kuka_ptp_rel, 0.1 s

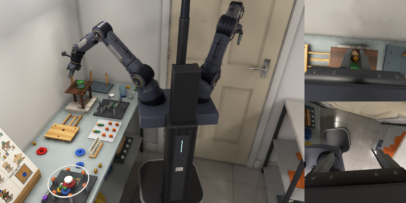R joints 44 -23 18 100 -11 93 -28, 241 -368 509, 0 0 -100, 0 -100 0, 110. L joints 50 29 -1 82 -35 34 42, 377 683 242, 13 39 -91, 95 -32 -1, 19. Torso joints 583. Base. Camera -1355 310 1165, 82 -10 -56, -11 -99 2

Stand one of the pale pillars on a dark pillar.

L: PTP_REL {A1 -0.03, A2 0.36, A3 -0.21, A4 0.12, A5 -0.15, A6 -0.49, A7 0.24}
L: GRIP(0.0)
